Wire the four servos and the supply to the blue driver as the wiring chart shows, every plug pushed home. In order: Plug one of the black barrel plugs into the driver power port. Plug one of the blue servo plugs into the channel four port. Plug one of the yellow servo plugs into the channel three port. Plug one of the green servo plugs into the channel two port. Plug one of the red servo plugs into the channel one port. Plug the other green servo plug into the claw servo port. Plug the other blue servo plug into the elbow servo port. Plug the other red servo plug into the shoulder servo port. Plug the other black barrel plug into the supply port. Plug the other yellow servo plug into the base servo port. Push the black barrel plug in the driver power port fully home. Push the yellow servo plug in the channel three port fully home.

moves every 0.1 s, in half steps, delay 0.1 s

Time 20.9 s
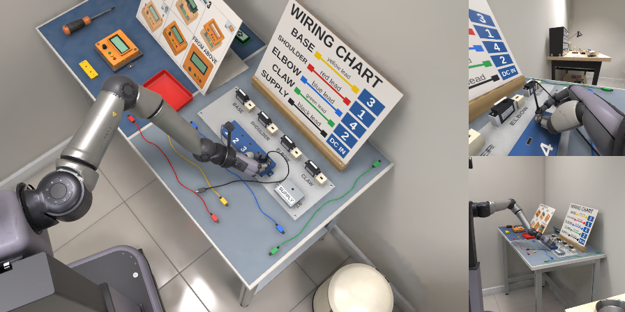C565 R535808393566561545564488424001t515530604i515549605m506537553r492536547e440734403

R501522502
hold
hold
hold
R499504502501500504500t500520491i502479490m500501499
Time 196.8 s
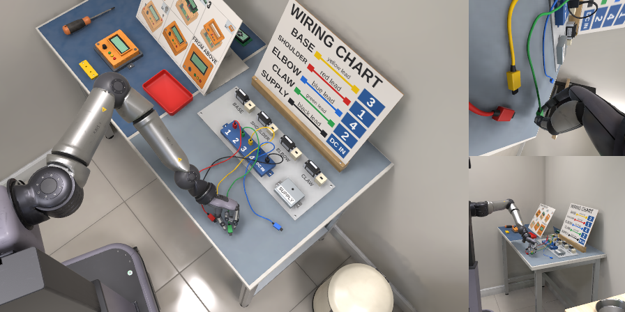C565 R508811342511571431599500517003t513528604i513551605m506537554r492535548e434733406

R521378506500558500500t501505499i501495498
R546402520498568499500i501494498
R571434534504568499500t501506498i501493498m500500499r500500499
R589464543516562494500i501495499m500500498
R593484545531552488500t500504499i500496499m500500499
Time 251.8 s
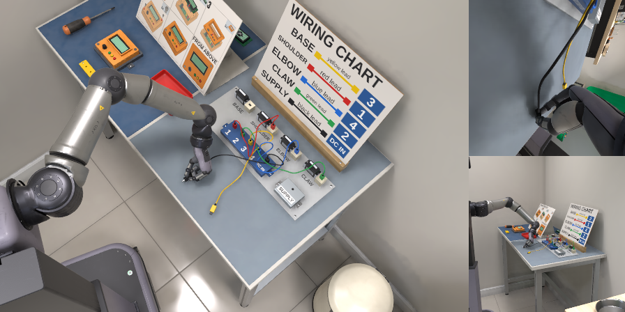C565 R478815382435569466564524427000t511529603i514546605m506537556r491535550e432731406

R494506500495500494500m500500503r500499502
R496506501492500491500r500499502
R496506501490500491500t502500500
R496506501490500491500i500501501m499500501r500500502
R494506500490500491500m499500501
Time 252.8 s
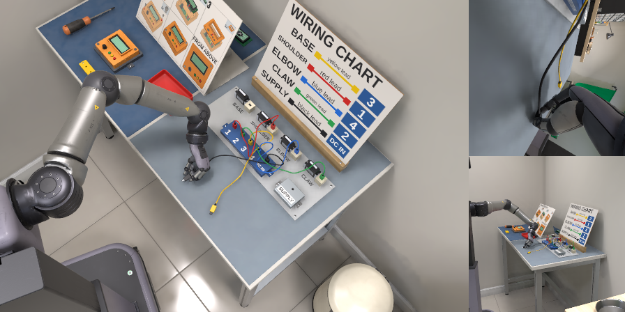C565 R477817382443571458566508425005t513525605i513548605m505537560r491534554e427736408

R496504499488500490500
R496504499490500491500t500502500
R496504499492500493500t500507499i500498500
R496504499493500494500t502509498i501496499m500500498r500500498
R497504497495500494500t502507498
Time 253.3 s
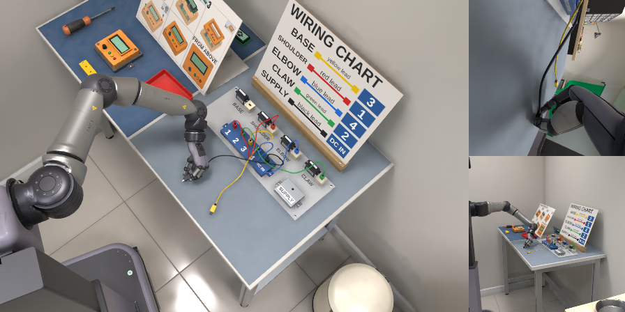C565 R477817382448571452566497425004t512526605i513548605m505537560r491534554e424740408

Rt502505499i500497500m500500497r500500498
R497504497499500498500t503504499i500498499r500501498
Ri500499500m500499500r500500499
Rt503503500
Ri500499500m500500502r500500501
Rt502502500i500500499r500500502
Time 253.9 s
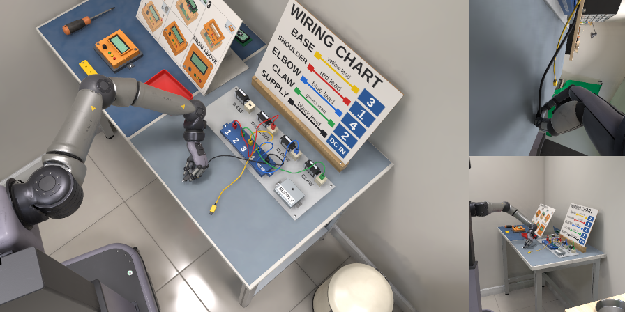C565 R477817382450571450566494425004t511526604i513548605m505537558r491534551e423741408

Rt503504499i500498499m500500502
Rt504510498i501493498m500500501
Rt505515495i502487495m500500498r500500498
Rt505518494i503484494
Rm500500497
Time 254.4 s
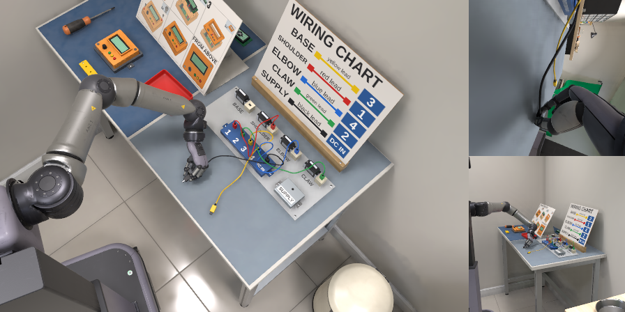C565 R477817382450571450566494425003t511527604i513548605m505537560r491534553e423741408

Rt505517494i503484494m500500497r500500498
R498504499r500500498
hold
R498506499500500500500m500500498r500501498
hold
hold
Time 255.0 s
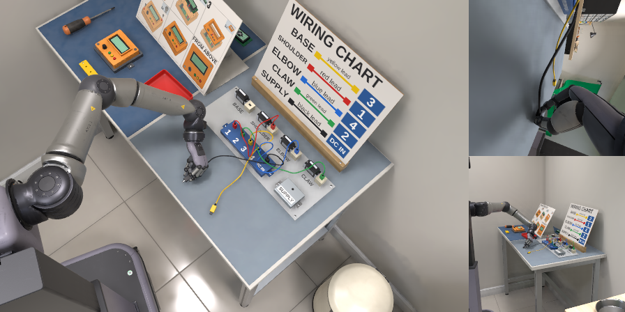C565 R477817382450571450566493425002t512528604i515547605m505537555r491535549e423741408

R500500500m500501498r500501499
hold
hold
hold
R498498499500500500500
hold
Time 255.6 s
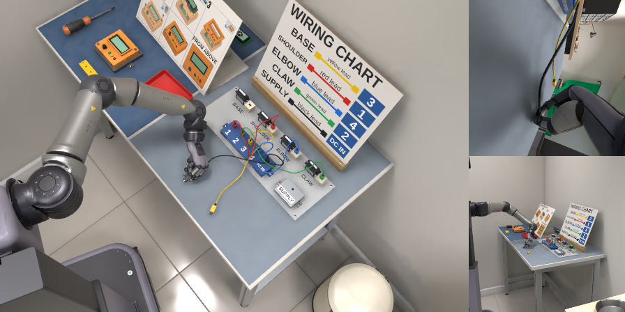C565 R477816382450571450566494425003t513528604i515548605m505538553r491536547e423741408

hold
hold
Rt503512496i501488495
Rt501504499i500497499
Rt500499500i500501500
Rt500498500i500502500
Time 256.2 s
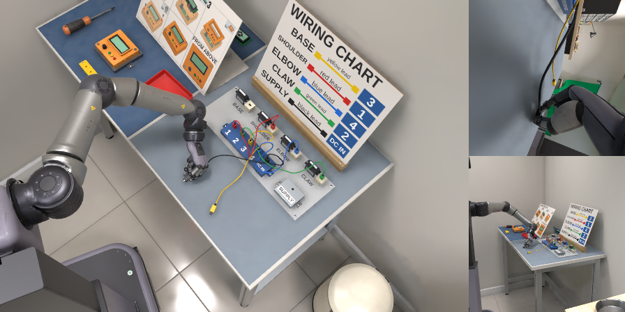C565 R477816382450571450566494425004t513527604i516548606m505538553r491536547e423741408

Rt500497500i500503500
Rt500496500i500505500
Rt500494500i499510500m500499504r500499504
Rt500497500i499510500m500500505
Ri497505500m500500505r500499504
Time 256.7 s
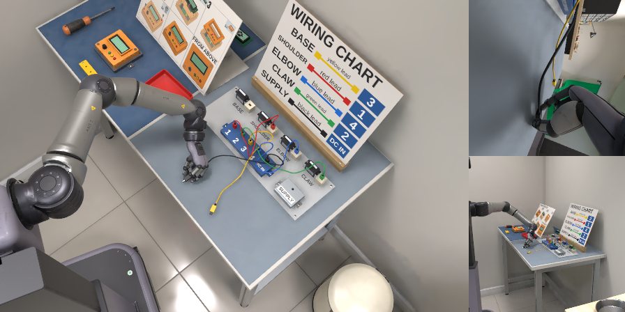C565 R477816382450571450566494425013t513521605i515556606m505537555r491535549e423741408

Ri498500500m500500505r500499504
Rm500499504r500499504
R498492499m500500502
R498484499m500500502
R498468499
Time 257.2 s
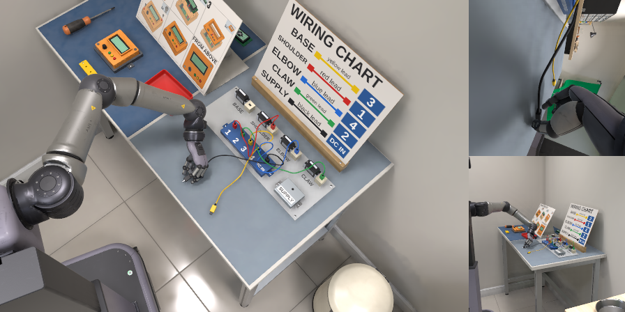C565 R477816382450571450566494425014t513521604i513558606m505537560r491534555e423741408

R499458498
R499466498
hold
hold
hold
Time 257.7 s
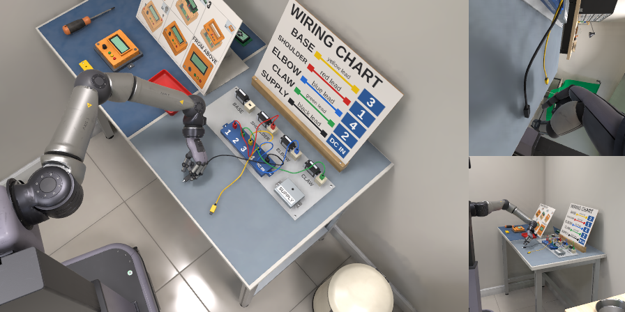C565 R477810382450571450566494425014t513521604i513558606m505537562r491534555e422737409

hold
hold
hold
R498500499502500501500
R499510504504500501500
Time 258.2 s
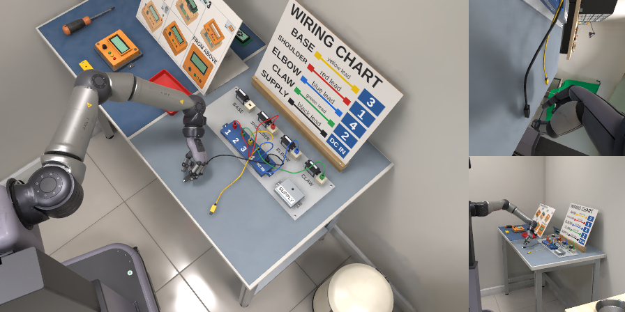C565 R477810382450571450566494425014t513521604i513558606m505537562r491534555e422737409

R498520506507498504500
R500528506509498505500
R499528504509498505500
R499522502
R498516501
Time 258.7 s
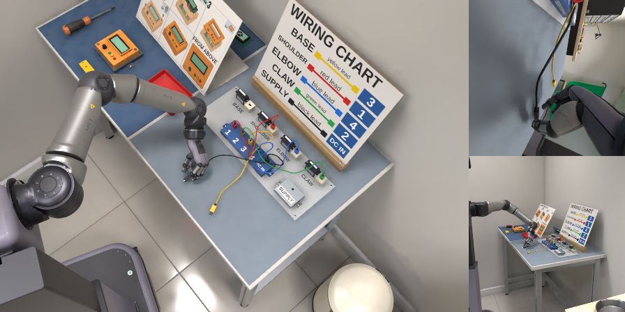C565 R477814383448571453566499425014t513521604i513558606m505537562r491534555e424738408

R498508499
hold
hold
hold
Rt500503499i500497499
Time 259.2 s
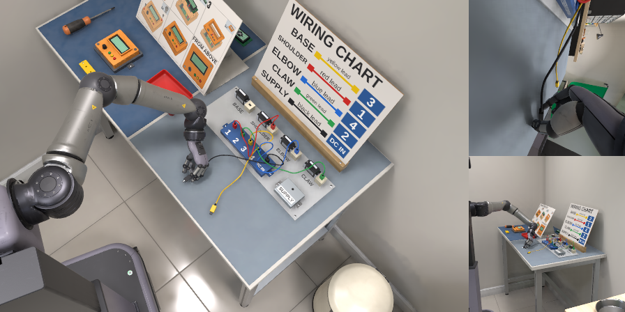C565 R477817384448572453567500425014t513521604i513558606m505537562r491534555e424739408

Rt500508498i500491498m500500499r500500499
Rt500504500i500495500m500500501r500500501
Rt500502501
Rt500501501i500498501r500500501
Rt500503500i500496500
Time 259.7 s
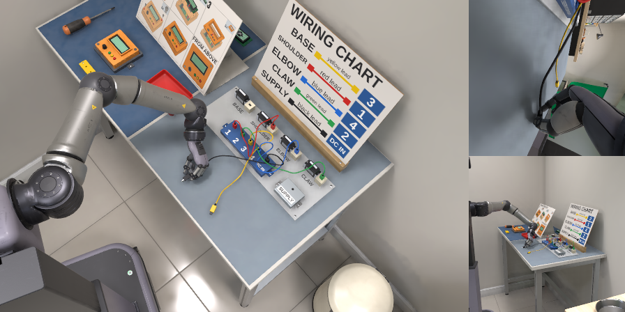C565 R477817383448572453567500425007t513525604i513553605m505537562r491534556e424739408

Rt500504500i500495500
Rt500501500i500497500
Rt500506498i501493498m500500499r500500499
Rt501513496i502487495m500500497r500500497
R498500499t501517494i503484493
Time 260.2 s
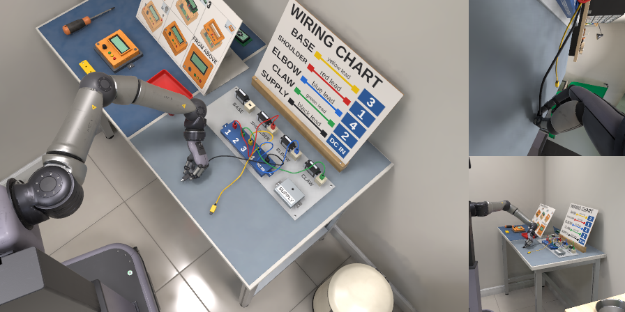C565 R477816384448572453567500425004t513527604i513549606m505537562r491534555e424739408

Rm500500497
Rt502518494i503485494m500500497r500500498
Rr500500498
Rm500500497r500500498
hold
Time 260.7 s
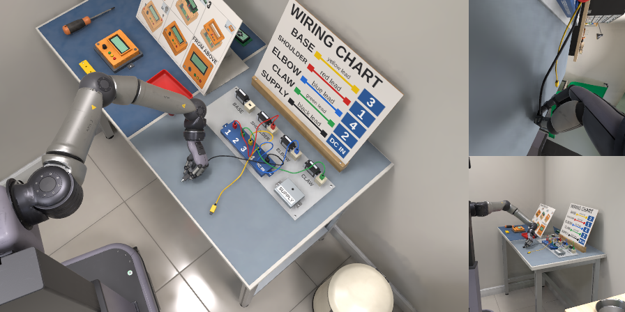C565 R477816383448572453567500425002t513528604i515548605m505537558r491534551e424739408

Rm500500498r500500498
Rm500500498
R500498500t502516494m500500498r500501498
R500484500t502514495i501487495m500500498r500501498
R500464500m500501498
R499436498506500493500t502512496i500488495r500501498
R501416496513500485500
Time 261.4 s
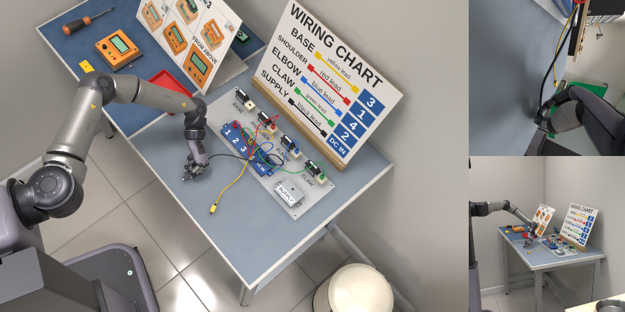C565 R477814384448572453567500425002t513528604i515549605m505537553r491535548e424737408

R515410492525500472500i500489496r500501499
R536418486535502458500t502512496
R565438480544502451500t501511496
R593460474545502447500
R618478468545502447500
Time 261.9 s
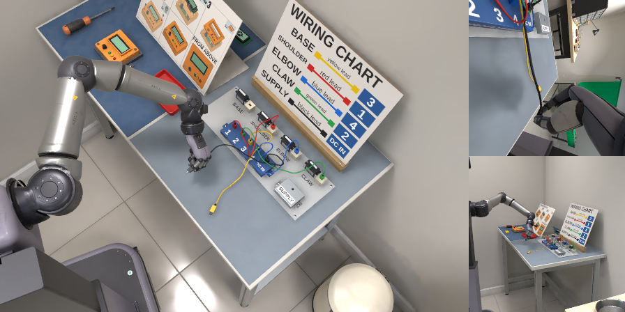C565 R483798383466589470566501425003t514528604i513549605m505538553r491536547e417721408

R636490465543502446500i502490497
R644496464543502446500
R648498465543502448500
R649498463543502448500t500510497i501489496
R648498465543502446500
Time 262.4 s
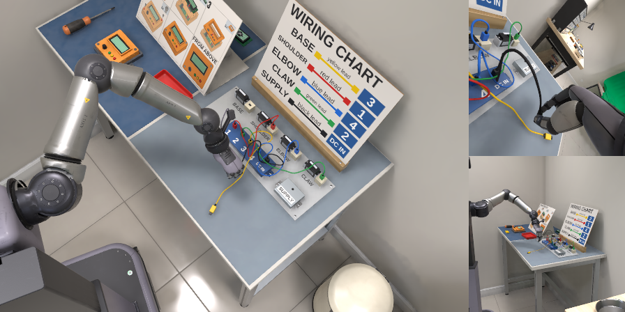C565 R513796377503600503565501424003t514528604i514549606m505538553r491536547e431715403

R642500463544502444500
R634502465542502444500
R612510467542502444500e622484370
R587520474541502447500e600512388
R555530489530500463500e566534432
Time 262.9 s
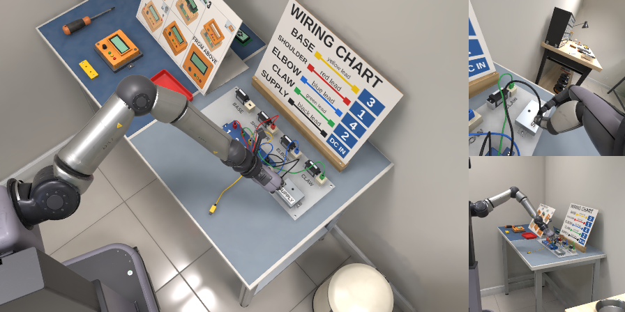C565 R545795371541585533564500423003t514528604i513549605m505538553r491536547e458708383

R529536500e537544474
R511526503e518536497
hold
R498502499502500499500
hold
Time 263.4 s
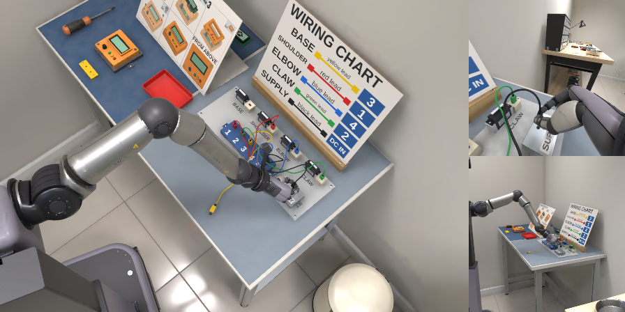C565 R554801370553572544564500423003t514528604i513549605m505538553r491536547e467714375

hold
hold
R499508502499500498500
R501516502499500496500
R501520502500500494500e506530508
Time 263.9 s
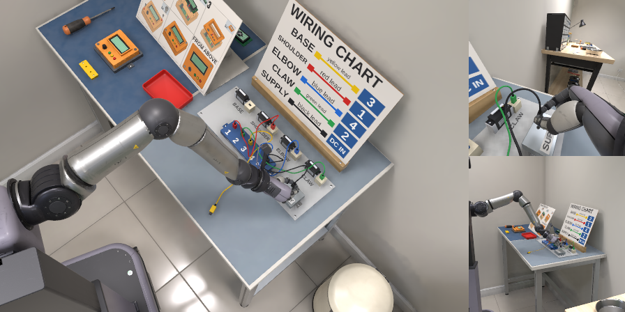C565 R554801370553572544564500423003t514528604i513549605m505538553r491536547e467714374

R499518502502500492500e504526507
Re502518507
hold
R498498499
hold
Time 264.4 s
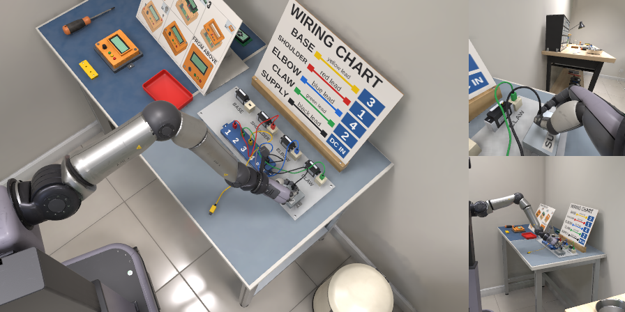C565 R554805370557569545564498423003t514528604i513549605m505538553r491536547e468719376

hold
hold
hold
R497498503
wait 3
R498498499
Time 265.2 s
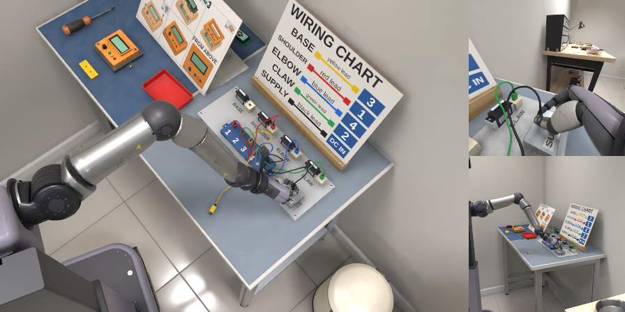C565 R554805371556569545564498423003t514528604i513549605m505538553r491536547e468719376

hold
Rt499510497i502489496
R498498499498500499500
R499500498498500501500
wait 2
R497498497
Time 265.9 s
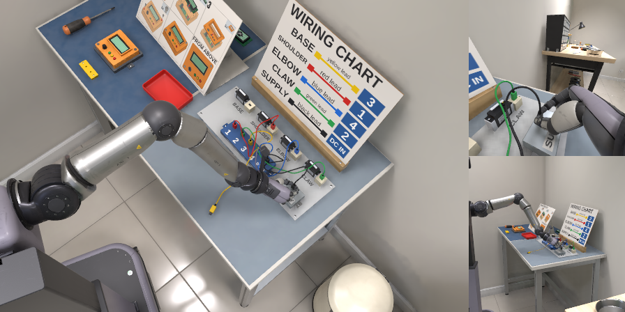C565 R554805370556570544564497423003t512528604i513549605m505538553r491536547e468719376

hold
hold
hold
R499496502502500501500t502512496i502488495
R499496502506500502500t502513496i502487495
